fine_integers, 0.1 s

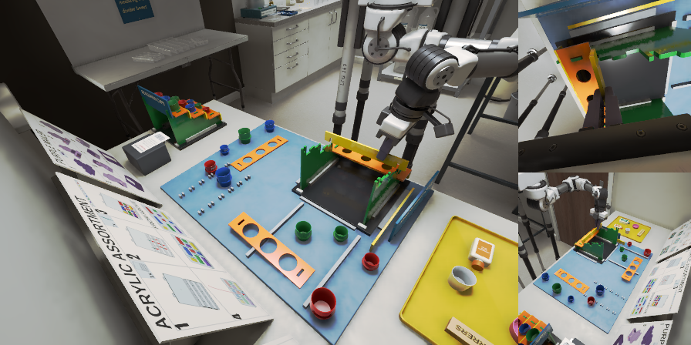R 569 140 139, -2 -17 -98, 99 -12 0, 4. Base. Camera 1145 234 554, -56 -51 -66, -61 79 -9
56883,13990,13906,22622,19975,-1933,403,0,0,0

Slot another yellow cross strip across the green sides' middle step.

56999,14182,13206,22615,19978,-1942,26,-9,5,0
